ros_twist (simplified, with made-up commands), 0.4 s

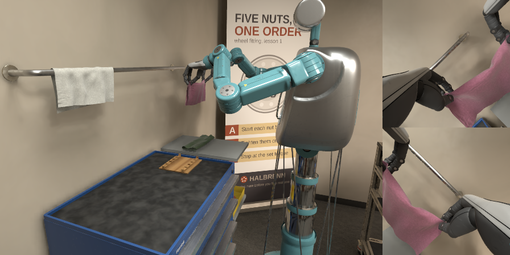R 571 -45 1348, 43 6 -90, 90 11 43, 0, tips 17 42 123, 21 53 126, 4 48 124. L 561 157 1347, 42 -1 -91, -91 2 -42, 0, tips 17 -42 122, 26 -53 124, 4 -50 123. Base. Camera -36 1286 1439, 45 -86 -24, -89 -46 -1

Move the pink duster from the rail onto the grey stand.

right_twist: {linear: {x: -0.001, y: -0.097, z: -0.150}, angular: {x: -0.01, y: 0.02, z: -0.01}}
right_gripper: {position: 0.000}
right_thumb: {thumb_x: 0.000, thumb_y: 0.000, thumb_z: 0.000}
right_index: {index_x: 0.000, index_y: 0.000, index_z: 0.000}
right_middle: {middle_x: 0.000, middle_y: 0.000, middle_z: 0.000}
left_twist: {linear: {x: 0.000, y: -0.095, z: -0.148}, angular: {x: 0.00, y: 0.00, z: 0.00}}
left_gripper: {position: 0.000}
left_thumb: {thumb_x: 0.000, thumb_y: 0.000, thumb_z: 0.000}
left_index: {index_x: 0.000, index_y: 0.000, index_z: 0.000}
left_middle: {middle_x: 0.000, middle_y: 0.000, middle_z: 0.000}
cmd_vel: {linear: {x: 0.000, y: 0.000}, angular: {z: 0.000}}
